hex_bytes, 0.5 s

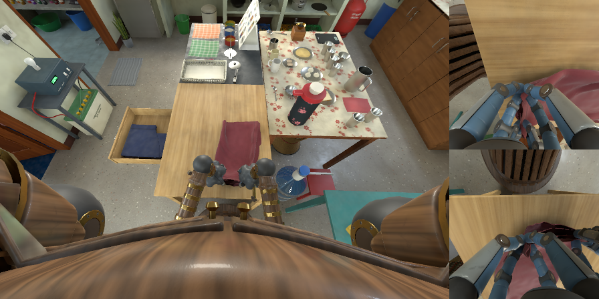R 112 899 247, -17 98 9, -67 -18 72, 3, tips 0 -6 178, 12 1 179, 0 17 179, -11 0 179. L -37 898 258, 17 98 8, -68 6 73, 4, tips 0 10 180, 11 1 179, 0 -14 180, -18 0 179. Base. Camera 1077, 0 90 44, 100 0 0

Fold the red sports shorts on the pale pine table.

71797E5BE77976C7F8FFC8008008008008008008008008008008008006A18DA5C077F786803FFF800800800800800800800800800800800800800800800
